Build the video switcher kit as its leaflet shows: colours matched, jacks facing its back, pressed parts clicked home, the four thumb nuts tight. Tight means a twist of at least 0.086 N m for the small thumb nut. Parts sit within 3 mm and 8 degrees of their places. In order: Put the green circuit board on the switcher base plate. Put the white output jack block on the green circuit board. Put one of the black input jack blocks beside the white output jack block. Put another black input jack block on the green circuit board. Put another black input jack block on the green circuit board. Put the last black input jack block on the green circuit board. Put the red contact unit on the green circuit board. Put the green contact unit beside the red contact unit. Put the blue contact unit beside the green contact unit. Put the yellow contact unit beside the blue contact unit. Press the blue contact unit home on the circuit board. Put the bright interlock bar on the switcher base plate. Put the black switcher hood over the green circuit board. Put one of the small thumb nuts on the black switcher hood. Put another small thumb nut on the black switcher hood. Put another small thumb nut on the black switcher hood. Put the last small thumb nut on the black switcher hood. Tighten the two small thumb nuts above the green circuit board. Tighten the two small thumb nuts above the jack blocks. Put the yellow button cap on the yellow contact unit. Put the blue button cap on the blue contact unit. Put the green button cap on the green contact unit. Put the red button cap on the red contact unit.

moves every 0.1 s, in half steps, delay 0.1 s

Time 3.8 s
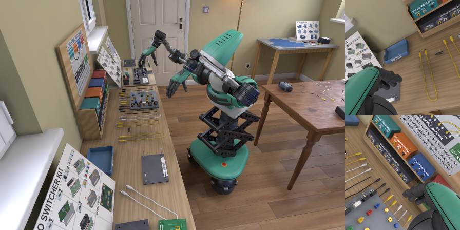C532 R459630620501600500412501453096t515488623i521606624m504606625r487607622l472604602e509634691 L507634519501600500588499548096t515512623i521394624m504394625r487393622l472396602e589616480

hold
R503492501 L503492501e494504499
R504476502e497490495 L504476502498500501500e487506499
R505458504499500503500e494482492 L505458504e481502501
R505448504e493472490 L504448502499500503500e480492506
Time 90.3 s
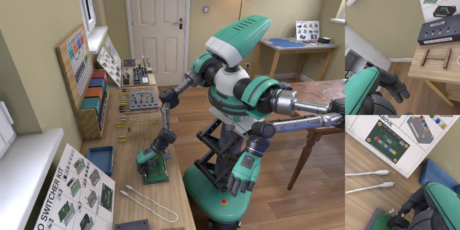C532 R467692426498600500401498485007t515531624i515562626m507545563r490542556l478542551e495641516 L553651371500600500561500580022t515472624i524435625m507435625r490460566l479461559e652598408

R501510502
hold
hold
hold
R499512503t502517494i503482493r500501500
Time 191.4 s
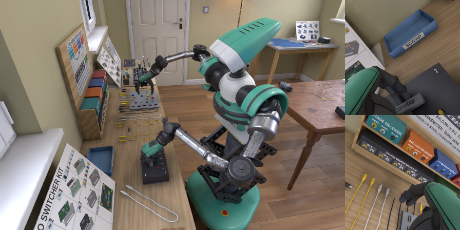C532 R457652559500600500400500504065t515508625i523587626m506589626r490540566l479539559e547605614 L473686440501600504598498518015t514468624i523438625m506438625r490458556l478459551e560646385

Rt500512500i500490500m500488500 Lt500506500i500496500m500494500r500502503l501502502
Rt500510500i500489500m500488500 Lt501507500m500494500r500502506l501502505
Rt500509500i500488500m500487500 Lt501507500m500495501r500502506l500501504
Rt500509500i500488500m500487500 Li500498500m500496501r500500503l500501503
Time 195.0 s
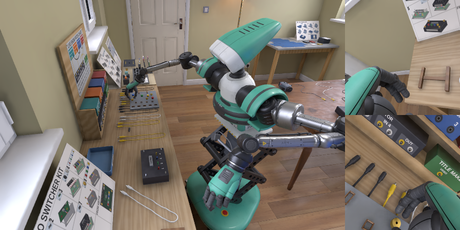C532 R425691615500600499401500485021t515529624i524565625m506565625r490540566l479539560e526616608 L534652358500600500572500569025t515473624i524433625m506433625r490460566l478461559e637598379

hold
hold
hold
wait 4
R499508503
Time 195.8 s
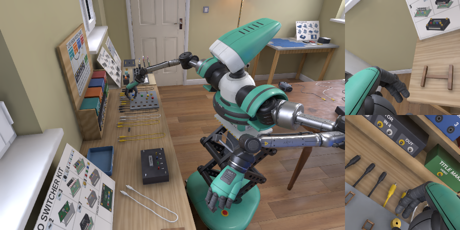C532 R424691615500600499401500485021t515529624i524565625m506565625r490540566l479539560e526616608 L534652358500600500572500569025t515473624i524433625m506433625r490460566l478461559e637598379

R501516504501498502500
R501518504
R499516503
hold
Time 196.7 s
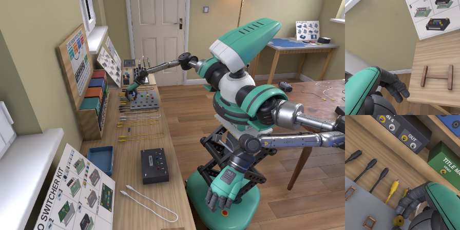C532 R424695615500600500401500484016t515531624i524562625m506562625r490540566l479539560e525617607 L534652358500600500572500569025t515473624i524433625m506433625r490460566l478461559e637598379

Rt500503500i500496500m500496500
Ri500496500m500496500
Rt500503500i500496500m500496500
Ri500499500m500499500
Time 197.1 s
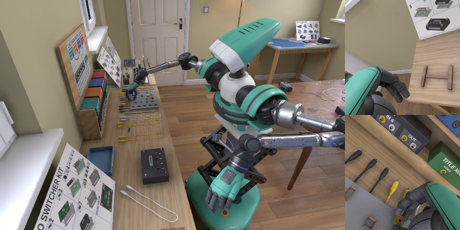C532 R424695615500600500401500484012t515532624i524559625m506559625r490540566l479539560e525617607 L534652358500600500572500569025t515473624i524433625m506433625r490460566l478461559e637598379

Rt501511496i499496498m500496497r500500498l500500498
Rt502520493i498492497m499492496r500500497
Rt502521491i498490496m499491495l501500497
R500494500t502520493i498489496m499490496r500500497l501501497
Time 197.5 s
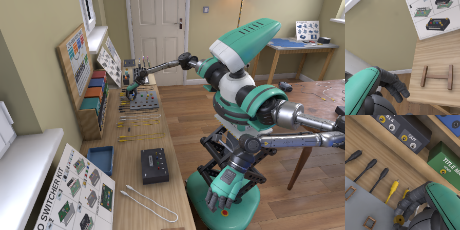C532 R424695615500600500401500484008t516536623i524559625m506558625r490540564l479539558e525617607 L534652358500600500572500569025t515473624i524433625m506433625r490460566l478461559e637598379

R500480500r500500497
R501468502r500500497l500500498
R501462502r500500497l500500498
R502470499
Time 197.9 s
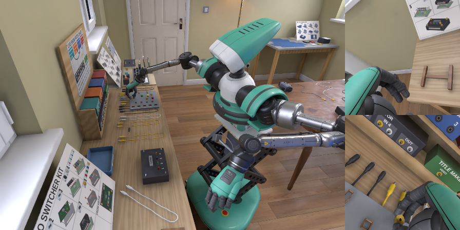C532 R424689616500600500401500484007t516536624i524559625m505558625r490540560l479540555e527616608 L534652358500600500572500569025t515473624i524433625m506433625r490460566l478461559e637598379

R499484498t501519493r500501497l500501498
hold
hold
Rr499501498l500501498
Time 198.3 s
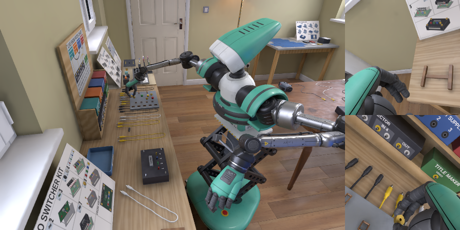C532 R424687615500600500401500484007t515536624i524559625m505558625r490541558l479541553e527615608 L534652358500600500572500569025t515473624i524433625m506433625r490460566l478461559e637598379

R502484499
R502460499
R505444482i498489496r500502499
R512442450
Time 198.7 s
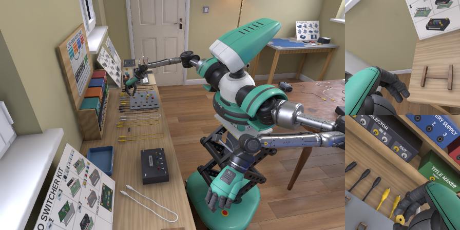C532 R425681614500600500401500484007t515536624i524559625m505558625r490542556l478541551e529614609 L534652358500600500572500569025t515473624i524433625m506433625r490460566l478461559e637598379

R519456421
R522478402
R523494392e517496507
R523500389e509502503
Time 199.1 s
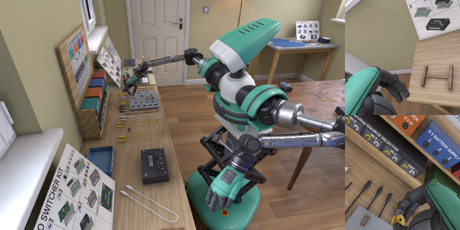C532 R429675595500600500401500484007t515536624i524559625m505558625r490543556l478541551e535611611 L534652358500600500572500569025t515473624i524433625m506433625r490460566l478461559e637598379

R524500391
R527502391
R526498390
R526500390499500498500
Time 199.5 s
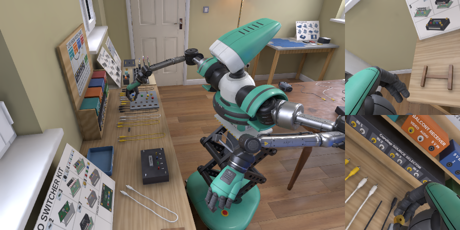C532 R434675572500600500401500484007t515536624i524559625m505558625r490543556l478541551e534611611 L534652358500600500572500569025t515473624i524433625m506433625r490460566l478461559e637598379

R524500391
R524500391
R524500391
R526500390
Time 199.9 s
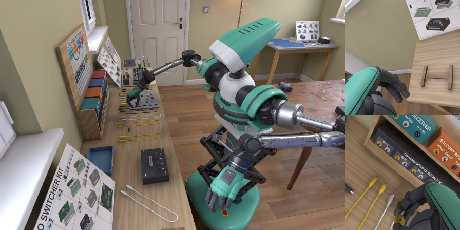C532 R439675552500600500401500484007t515536624i524559625m505558625r490543556l478541551e530613609 L534652358500600500572500569025t515473624i524433625m506433625r490460566l478461559e637598379

R526500390
R524498391
R524500391e440522459
R524500391e437520451
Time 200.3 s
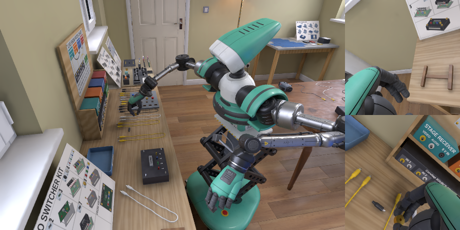C532 R445676526500600500401500484007t515536624i524559625m505558625r490543556l478541551e516619601 L534652358500600500572500569025t515473624i524433625m506433625r490460566l478461559e637598379

R524498391e436524442
R527500391e437528437
R524500391e438526428
R524500391e443524421
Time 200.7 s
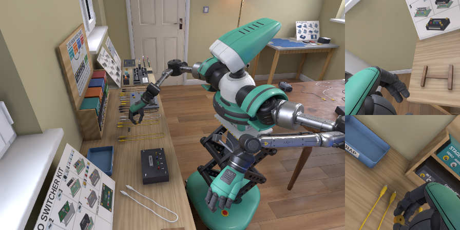C532 R450675502500600500401500484007t515536624i524559625m505558625r490543556l478541551e502625588 L534652358500600500572500569025t515473624i524433625m506433625r490460566l478461559e637598379

R524498391e448522417
R525500392e452520409
R525500392499500498500e458518405
R524498391e465514400
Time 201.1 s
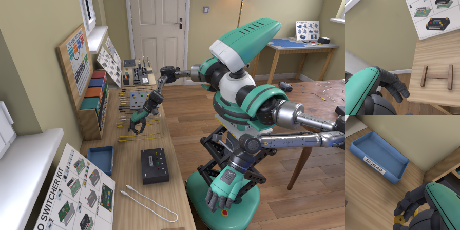C532 R454676482500600500401500484007t515536624i524559625m505558625r490543556l478541551e494628574 L534652358500600500572500569025t515473624i524433625m506433625r490460566l478461559e637598379

R524500391e473512397
R527500391e480510394
R527498391e488506394
R524498391e495502391
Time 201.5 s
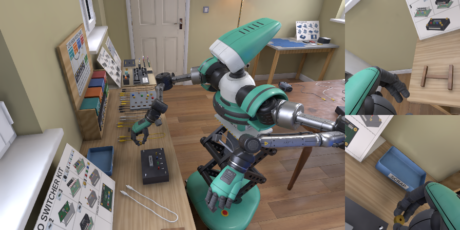C532 R460675456501600500401501484007t515536624i524559625m505558625r490543556l478541551e487631546 L534652358500600500572500569025t515473624i524433625m506433625r490460566l478461559e637598379

R524500391e504500393
R524498391i497488495e513498392
R525500395e520498396
R524500401e527496401
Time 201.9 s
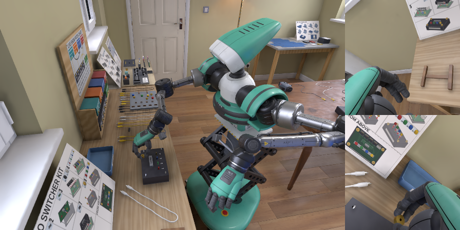C532 R465676433501600501401501484007t515536624i523558625m505558625r490543556l478541551e490630523 L534652358500600500572500569025t515473624i524433625m506433625r490460566l478461559e637598379

R519510421e527498423
R510524452
R504526478
R501516494
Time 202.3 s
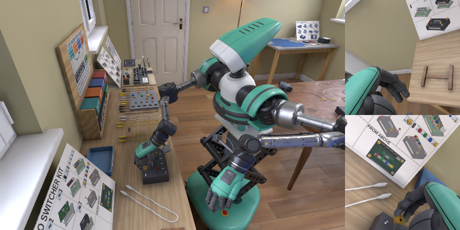C532 R468679421501600501401501484007t515536624i523558625m505558625r490543556l478541551e494630512 L534652357500600500572500569025t515473624i524433625m506433625r490460566l478461559e637598379

hold
hold
hold
R504508495
R506516491498500501500
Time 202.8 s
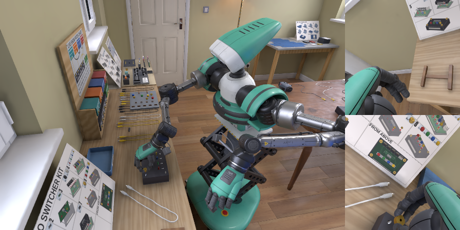C532 R468680421500600500401500484007t515536624i523558625m505558625r490543556l478541551e495632511 L534652358500600500572500569025t515473624i524433625m506433625r490460566l478461559e637598379

R503516493
R499510498
R497506502
R498506504
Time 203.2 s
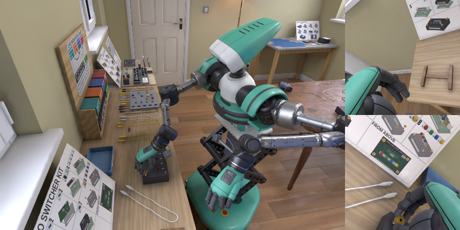C532 R468683420500600499401500484007t515536624i523558625m505558625r490543556l478541551e495633510 L534652358500600500572500569025t515473624i524433625m506433625r490460566l478461559e637598379

R498508501
R500510500
R500508500
hold
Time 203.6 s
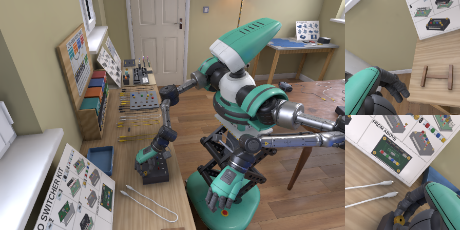C532 R468685420500600499401500484007t515535624i523558625m505557625r490543556l478541551e496634510 L534652358500600500572500569025t515473624i524433625m506433625r490460566l478461559e637598379

hold
Rt502515494i499492497m500494497
Rt500505498i500497499m500498499
Rt500499500i500501500m500501500
Rt500499500i499501500
Rt500499500i499502500m500502500
Rt500498500i500502500m500503500
Rt500496500i500504500m500505500
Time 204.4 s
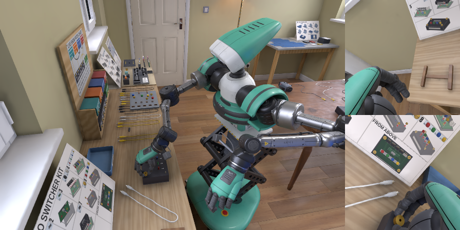C532 R468685420500600499401500484012t515532624i523561625m505559624r490543556l478541551e496634510 L534652358500600500572500569025t515473624i524433625m506433625r490460566l478461559e637598379

Ri500504500m500503500
Ri500502500m500503500r500499501l500499501
Rr500499502l501497503
Rr500498506l501498505
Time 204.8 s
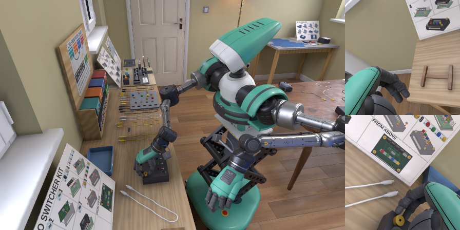C532 R468685420500600499401500484019t515529624i523564625m505563625r490543556l478541551e496634510 L534652358500600500572500569025t515473624i524433625m506433625r490460566l478461559e637598379

Ri500501500m501501500r500499504
R501494502m501501501r500499506
R501472504r500499505l500500502
R497452514
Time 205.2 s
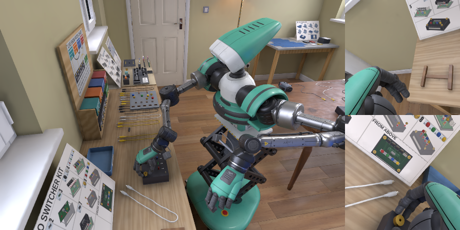C532 R468684420500600499401500484021t515529624i523565625m506565625r490541562l479539556e495633511 L534652358500600500572500569025t515473624i524433625m506433625r490460566l478461559e637598379

R490458548l500500502
R483478587r500500501e466492582
R477492608l500500502e467496603
R476496614e476500609
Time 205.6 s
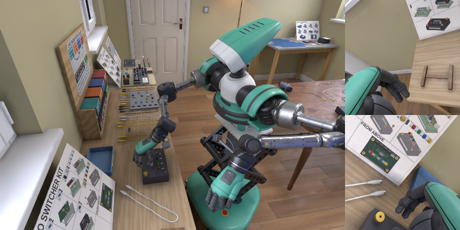C532 R466677429500600499401499484021t515529624i523565625m506565625r490540565l478539558e491632520 L534652357500600500572500569025t515473624i524433625m506433625r490460566l478461559e637598379

R479502614502500499500e486502610
R478500612l501500501e496498610
R478500612e503496610
R478502615e511494611
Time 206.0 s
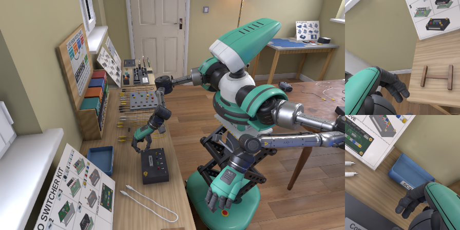C532 R461677456499600499401499484021t515529624i523565625m506565625r490540566l479539560e488631549 L534652358500600500572500569025t515473624i524433625m506433625r490460566l478461559e637598379

R478504615e520492610
R476500614e530486606
R477500611e536484601
R477500611e544482599
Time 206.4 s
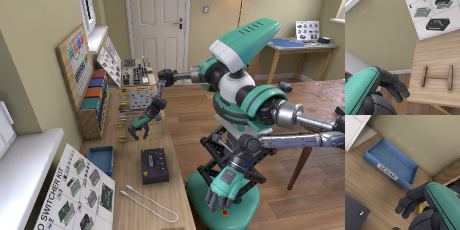C532 R457677477500600499401500484021t515529624i523565625m506565625r490540566l479539560e491630567 L534652358500600500572500569025t515473624i524433625m506433625r490460566l478461559e637598379

R478500612e550478594
R478500612e556474585
R478500612
R477500611
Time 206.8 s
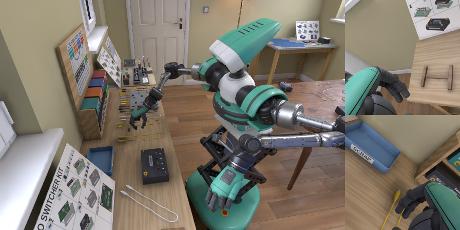C532 R451677504500600500401500484021t515529624i523565625m506565625r490540566l479539560e506624592 L534652358500600500572500569025t515473624i524433625m506433625r490460566l478461559e637598379

R477500611
R477500611
R478500612
R478500612
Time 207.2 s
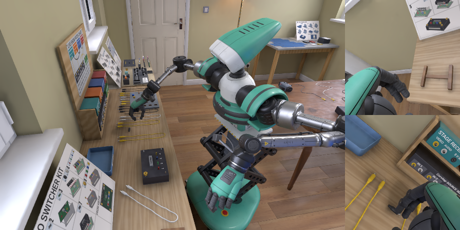C532 R447677527500600499401500484021t515529624i523565625m506565625r490540566l479539560e520618604 L534652358500600500572500569025t515473624i524433625m506433625r490460566l478461559e637598379

R476500614
R475500612
R476500614
R478500612
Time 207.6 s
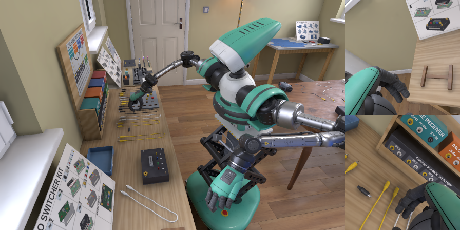C532 R442678551500600499401500484021t515529624i523565625m506565625r490540566l479539560e531612610 L534652358500600500572500569025t515473624i524433625m506433625r490460566l478461559e637598379

R478500612
R477500611e526494509
R478500612e522500507
R477500611501500502500
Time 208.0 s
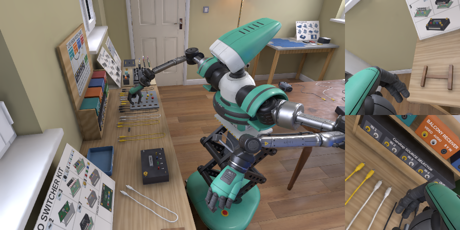C532 R438678572500600499401500484021t515529624i523565625m506565625r490540566l479539560e536610612 L534652358500600500572500569025t515473624i524433625m506433625r490460566l478461559e637598379

R478502612
R476500614
R476500614
R477500611
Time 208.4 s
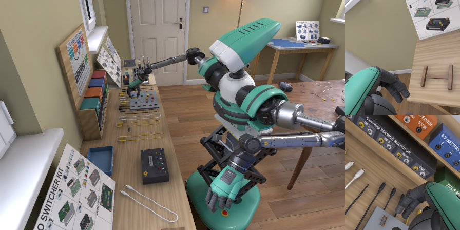C532 R433678596500600499401500484021t515529624i523565625m506565625r490540566l479539560e538610612 L534652358500600500572500569025t515473624i524433625m506433625r490460566l478461559e637598379

R479502610
R480508604503502501500
R485526581
R490546553
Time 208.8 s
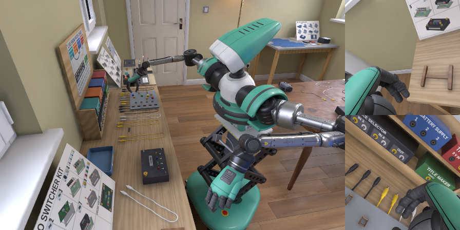C532 R428679619500600499401500484021t515529624i523565625m506565625r490540566l479539560e532613610 L534652358500600500572500569025t515473624i524433625m506433625r490460566l478461559e637598379

R494554526
R497550509
R501530502
hold
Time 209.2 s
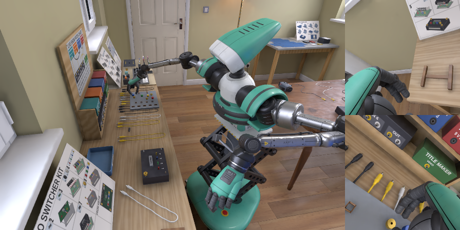C532 R427690626500600500401500485021t515529624i523565625m506565625r490540566l479539560e526616607 L534652358500600500572500569025t515473624i524433625m506433625r490460566l478461559e637598379

R502498499500500500500
hold
R499502498
R498512497
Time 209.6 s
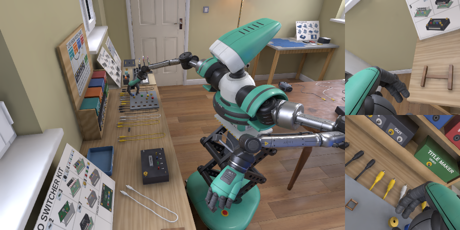C532 R427690626500600500401500485021t515529624i523565625m506565625r490540566l479539560e526616608 L534652358500600500572500569025t515473624i524433625m506433625r490460566l478461559e637598379

R498520497
R499522498
R500520500
R502512499
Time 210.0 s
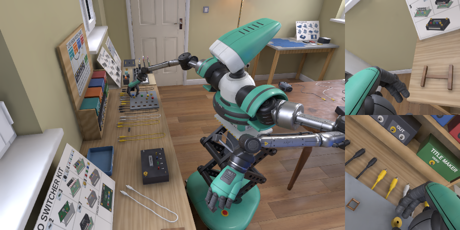C532 R426694626500600500401500485021t515529624i523565625m506565625r490540566l479539560e524618607 L534652358500600500572500569025t515473624i524433625m506433625r490460566l478461559e637598379

hold
hold
hold
Rt500502501i500499501m500497500
Rt500504501i500497501m500495500
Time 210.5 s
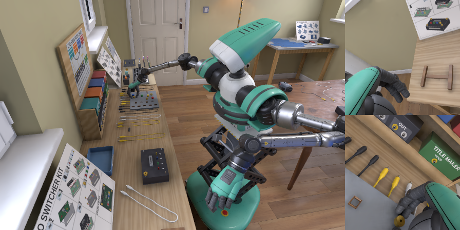C532 R427695625500600500401500485021t515529624i523565625m506565625r490540566l479539560e524618607 L534652358500600500572500569025t515473624i524433625m506433625r490460566l478461559e637598379

Rt500504500i500496500m500495500
R500500500t500507500i500493500m500494500
Rt500506500i500494500m500494500
Rt500501500i500494500m500499500
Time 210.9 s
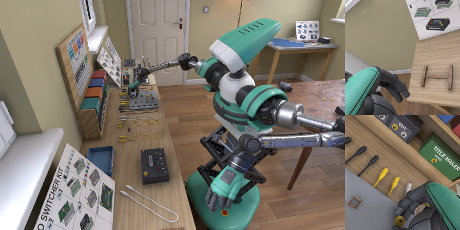C532 R427695625500600500401500485012t515533625i523560626m506559626r490540566l479539560e524618607 L534652358500600500572500569025t515473624i524433625m506433625r490460566l478461559e637598379

Rt500504499i500498499m500497499
Rt501513496i499495498m500494497r500500499l500500499
Rt502521492i498492496m499490495r500500497l500500497
Rt502520493l501500497
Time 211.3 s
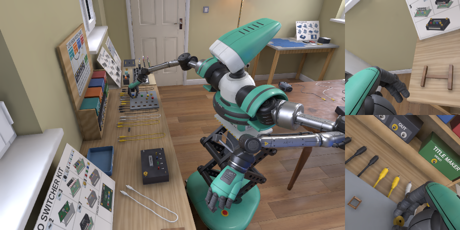C532 R427695625500600500401500485009t515534625i524558626m507558626r490540565l479539559e524618607 L534652358500600500572500569025t515473624i524433625m506433625r490460566l478461559e637598379

R500498500t501518494r500500497
R500486500500498500500i499491497m500491496r500500497l501501497
R500472500
R500464500t501517494r500500497
